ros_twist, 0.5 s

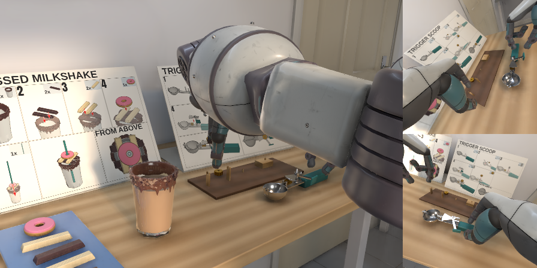R 660 153 61, 11 31 -94, 99 -12 8, 9, tips 21 37 153, 23 80 155, 9 54 92. L 784 386 103, 1 -2 -100, -65 76 -2, 22, tips 22 -29 153, 23 -87 155, 8 -54 93. Camera 223 967 396, 70 -66 -29, -68 -73 2

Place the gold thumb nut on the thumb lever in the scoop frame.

right_twist: {linear: {x: 0.023, y: -0.024, z: -0.020}, angular: {x: 0.63, y: 0.04, z: 0.01}}
right_gripper: {position: 0.009}
right_thumb: {thumb_x: 0.000, thumb_y: 0.000, thumb_z: 0.000}
right_index: {index_x: 0.000, index_y: 0.000, index_z: 0.000}
right_middle: {middle_x: 0.000, middle_y: 0.000, middle_z: 0.000}
left_twist: {linear: {x: 0.117, y: -0.121, z: -0.042}, angular: {x: -0.03, y: -0.02, z: -0.01}}
left_gripper: {position: 0.022}
left_thumb: {thumb_x: 0.000, thumb_y: 0.000, thumb_z: 0.000}
left_index: {index_x: 0.000, index_y: 0.000, index_z: 0.000}
left_middle: {middle_x: 0.000, middle_y: 0.000, middle_z: 0.000}
